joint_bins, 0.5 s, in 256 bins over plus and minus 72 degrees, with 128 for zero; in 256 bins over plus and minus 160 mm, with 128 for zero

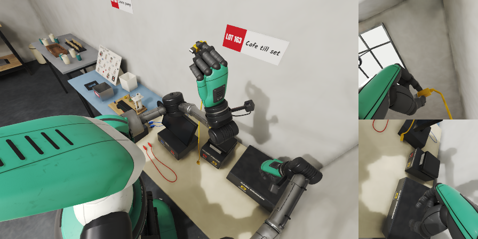R joints 87 10 -64 45 84 -87 -74, 621 -56 299, 27 -23 -93, -18 94 -28, 15, tips 15 25 124, 15 68 125, 6 44 75, -10 40 66, -22 39 60. L joints 93 23 -65 104 -93 -95 -2, 322 152 791, -27 88 38, 5 40 -91, 2, tips 15 -34 124, 16 -57 125, 7 -45 63, -10 -43 56, -22 -42 51. Torso joints 356. Base. Camera 172 -210 963, 19 65 -74, 97 -26 2

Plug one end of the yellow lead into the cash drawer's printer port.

128 128 128 127 128 128 127 42 128 128 128 128 128 128 128 128 128 128 128 128 128 128 128 128 128 128 127 128 128 128 0 128 128 128 128 128 128 128 128 128 128 128 128 128 128 128 128 134 124 129
